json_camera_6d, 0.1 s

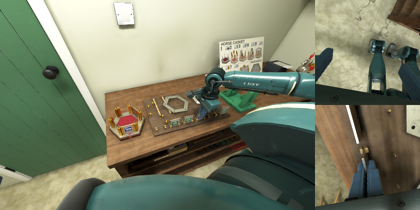R 223 47 579, 1 73 69, -29 -66 70, 2. L -364 165 194, -1 72 69, 87 -33 36, 110. Base. Head -29 43. Camera 486, 0 -73 -69
{"right": {"position": [0.223, 0.047, 0.579], "rotation": [-0.958, 0.205, -0.201, -0.287, -0.655, 0.699], "gripper": 0.002}, "left": {"position": [-0.364, 0.165, 0.194], "rotation": [-0.492, -0.604, 0.627, 0.871, -0.335, 0.361], "gripper": 0.110}, "base": [0.000, 0.000, 0.000], "head": [-0.514, 0.758]}

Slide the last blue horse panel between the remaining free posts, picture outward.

{"right": {"position": [0.223, 0.040, 0.572], "rotation": [-0.958, 0.205, -0.201, -0.287, -0.657, 0.698], "gripper": 0.000}, "left": {"position": [-0.364, 0.165, 0.194], "rotation": [-0.492, -0.604, 0.627, 0.871, -0.335, 0.360], "gripper": 0.110}, "base": [0.000, 0.000, 0.000], "head": [-0.513, 0.758]}
